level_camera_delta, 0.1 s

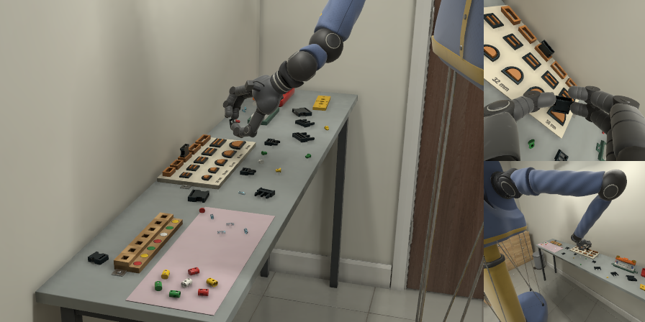R -23 622 1972, -68 66 30, -22 -59 78, 21, tips 0 -26 160, 15 15 159, -15 21 162. Base. Camera 722, 0 35 94, 100 -1 0

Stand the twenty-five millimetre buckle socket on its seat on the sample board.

R458496453484514517484t500505497i500500500m500491496 B500500500
